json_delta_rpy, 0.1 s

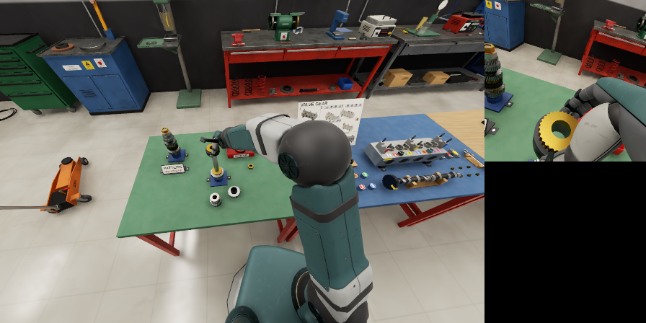R 474 489 268, -13 42 -90, 96 28 0, 58, tips 14 8 125, 21 81 126, 4 81 125. Base. Camera 12 196 841, 59 19 -79, 30 -95 0

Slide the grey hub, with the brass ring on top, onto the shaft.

{"arm": {"position": {"x": 0.2, "y": 0.3, "z": -3.9}, "grip": 0.44}}
